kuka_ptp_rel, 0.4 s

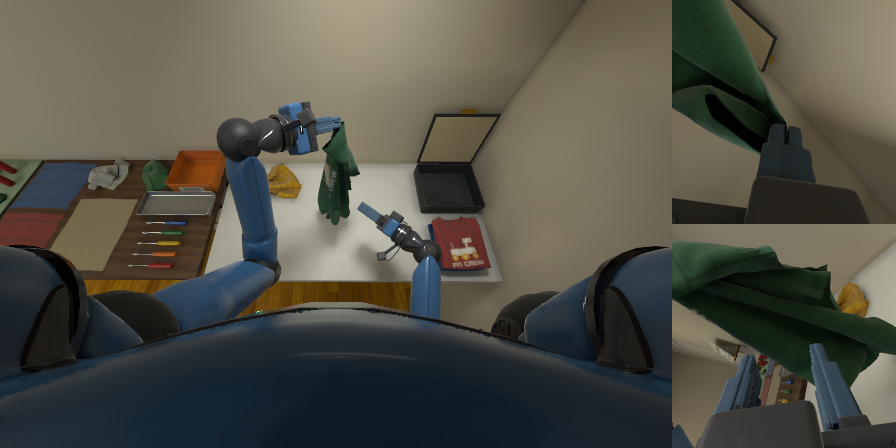R joints 10 -20 116 82 -58 -21, 459 -91 270, 68 73 -6, 34 -38 -86, 44. L joints -8 22 135 41 -91 109, 540 7 523, 60 -74 -31, 61 17 78, 2. Torso joints 755. Base. Head 0 63. Camera 93 0 881, 46 0 -89, 0 -100 0

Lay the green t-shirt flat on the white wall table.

R: PTP_REL {A1 -0.68, A2 1.15, A3 -3.93, A4 11.25, A5 0.58, A6 -5.51}
L: GRIP(0.0)
